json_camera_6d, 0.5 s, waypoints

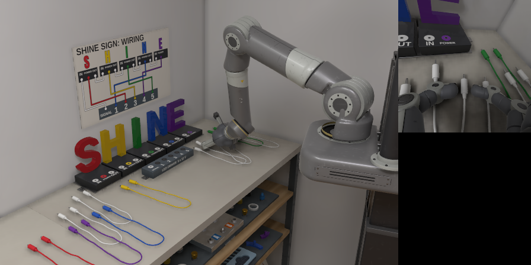R 65 40 1908, -35 23 91, 83 -37 42, 22, tips 0 -24 158, 30 124 157, 0 21 160, -30 124 157. Base. Camera 804, -1 -92 -40
{"arm": {"position": [0.065, 0.040, 1.908], "rotation": [-0.433, -0.900, 0.057, 0.830, -0.373, 0.415], "gripper": 0.022, "thumb": [0.000, -0.024, 0.158], "index": [0.030, 0.124, 0.157], "middle": [0.000, 0.021, 0.160], "ring": [-0.030, 0.124, 0.157]}, "base": [0.000, 0.000, 0.000]}

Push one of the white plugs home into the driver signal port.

{"arm": {"position": [0.064, 0.042, 1.911], "rotation": [-0.437, -0.898, 0.053, 0.831, -0.380, 0.406], "gripper": 0.010, "thumb": [0.000, -0.019, 0.158], "index": [0.030, 0.124, 0.157], "middle": [0.000, 0.014, 0.160], "ring": [-0.030, 0.124, 0.157]}, "base": [0.000, 0.000, 0.000]}
